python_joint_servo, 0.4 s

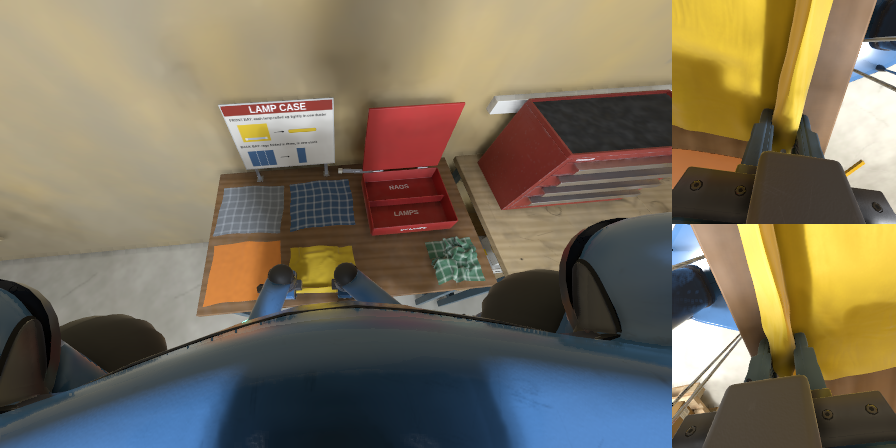R joints -41 -16 98 0 -82 -45, 262 -54 14, -1 0 -100, 100 -7 -1, 24. L joints -20 -21 101 0 -81 -74, 278 144 13, -1 0 -100, -100 7 1, 25. Torso joints 834. Base. Head -6 63. Camera 93 -6 920, 45 -5 -89, -10 -99 0
right.servo_j([-0.721, -0.281, 1.708, 0.006, -1.429, -0.777])
right.gripper.move(0.024)
left.servo_j([-0.348, -0.366, 1.769, 0.000, -1.409, -1.294])
left.gripper.move(0.025)
torso.move(0.834)
base.move(0.000, 0.000, 0.000)
head.move(-0.102, 1.098)

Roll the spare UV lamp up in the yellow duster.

right.servo_j([-0.715, -0.289, 1.763, 0.006, -1.476, -0.787])
right.gripper.move(0.019)
left.servo_j([-0.337, -0.376, 1.828, 0.008, -1.457, -1.297])
left.gripper.move(0.020)
